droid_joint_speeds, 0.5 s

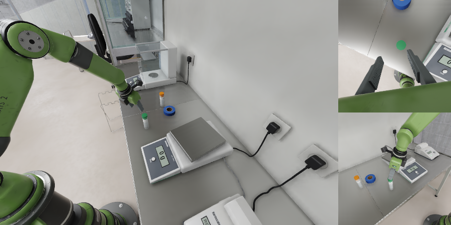R joints 6 42 96 -7 27 -6, 516 -53 177, 32 -3 -95, -10 -99 0, 60. Camera 76 -446 669, 66 30 -68, 41 -91 0

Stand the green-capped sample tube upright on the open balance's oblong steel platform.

[0.05, 0.08, 0.07, 0.07, -0.33, 0.11, 0.42]
